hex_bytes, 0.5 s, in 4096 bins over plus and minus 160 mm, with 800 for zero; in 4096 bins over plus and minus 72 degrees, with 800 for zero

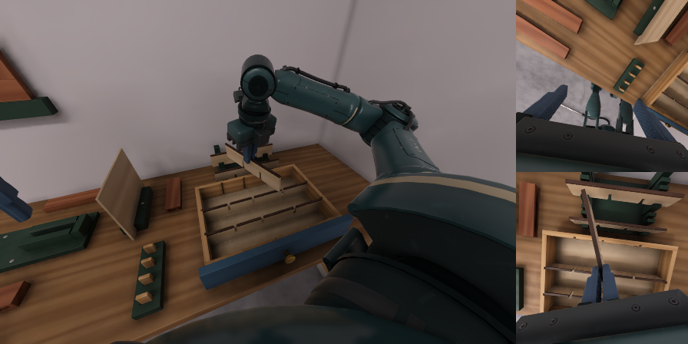R -25 263 397, -12 97 21, 76 -5 65, 5. L -340 167 99, 0 100 0, 78 0 63, 110. Base. Camera 439, 0 62 78, 100 0 0

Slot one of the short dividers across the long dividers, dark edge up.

4A56E49627BB84D9D1FF0800800800800800800000800800800
